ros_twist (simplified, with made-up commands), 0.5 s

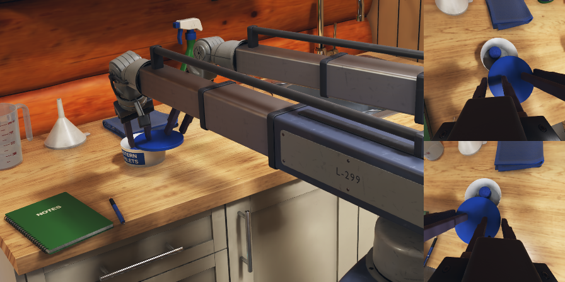R 920 72 90, 44 21 -87, 7 -98 -20, 32. L 923 169 90, 43 -23 -87, -12 -97 20, 32. Camera -460 773 690, 80 -46 -38, -52 -85 -6

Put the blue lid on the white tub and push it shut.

right_twist: {linear: {x: 0.119, y: 0.013, z: 0.000}, angular: {x: 0.00, y: 0.00, z: 0.00}}
right_gripper: {position: 0.031}
left_twist: {linear: {x: 0.119, y: 0.012, z: 0.000}, angular: {x: 0.00, y: 0.00, z: 0.00}}
left_gripper: {position: 0.031}
